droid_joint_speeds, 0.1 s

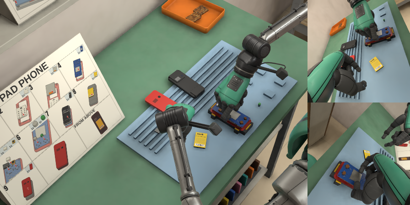R joints 81 40 -99 112 87 -42 -23, 364 15 35, 0 0 -100, 1 100 0, 13, tips 17 27 107, 18 66 108, 6 45 62, -11 43 56, -22 42 50. L joints 29 67 -33 120 86 -62 -29, 407 193 90, 0 0 -100, -42 91 0, 15, tips 16 -25 124, 15 -68 126, 6 -43 74, -10 -40 66, -21 -39 60. Torso joints 299. Base. Camera -29 835 1180, 41 -48 -78, -77 -64 -1

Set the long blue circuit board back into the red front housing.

[-0.04, -0.04, -0.01, -0.07, -0.01, 0.03, -0.03, 1.00, 0.000, 0.000, 0.000, 0.000, 0.000, 0.000, 0.000, 0.000, 0.000, 0.000, 0.000, 0.000, 0.000, 0.000, 0.000, 0.00, 0.00, 0.00, 0.00, 0.00, 0.00, -0.01, 0.84, 0.000, 0.000, 0.000, 0.000, 0.000, 0.000, 0.000, 0.000, 0.000, 0.000, 0.000, 0.000, 0.000, 0.000, 0.000, 0.000, 0.000, 0.000, 0.00]
